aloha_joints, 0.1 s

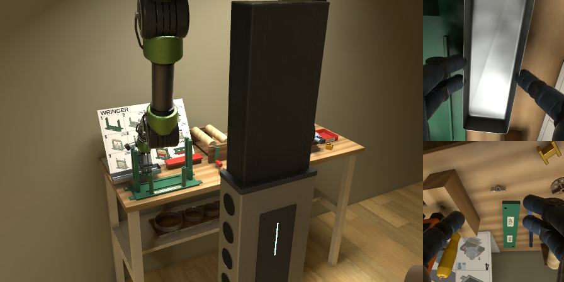R joints 15 -14 112 -45 -77 -88, 423 -400 181, 31 -16 -94, 15 98 -12, 60, tips 0 -39 145, 12 38 146, -12 38 146. L joints -11 10 69 -17 -42 -162, 576 159 54, -1 9 -100, 100 1 -1, 50, tips 0 31 145, 12 -35 147, -12 -36 146. Torso joints 820. Base. Camera -883 571 840, 82 -42 -40, -45 -89 1
[-0.190, 0.182, 1.198, -0.292, -0.731, -2.821, 0.40, 0.000, 0.031, 0.145, 0.012, -0.035, 0.147, -0.012, -0.036, 0.146, 0.255, -0.238, 1.963, -0.790, -1.345, -1.542, 0.48, 0.000, -0.039, 0.145, 0.012, 0.038, 0.146, -0.012, 0.038, 0.146, 0.820, 0.000, 0.000, 0.000]

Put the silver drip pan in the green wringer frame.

[-0.190, 0.115, 1.424, -0.267, -0.831, -2.855, 0.28, 0.000, 0.013, 0.140, 0.012, -0.013, 0.142, -0.012, -0.023, 0.144, 0.256, -0.239, 1.964, -0.790, -1.344, -1.542, 0.48, 0.000, -0.039, 0.145, 0.012, 0.038, 0.146, -0.012, 0.038, 0.146, 0.820, 0.000, 0.000, 0.000]
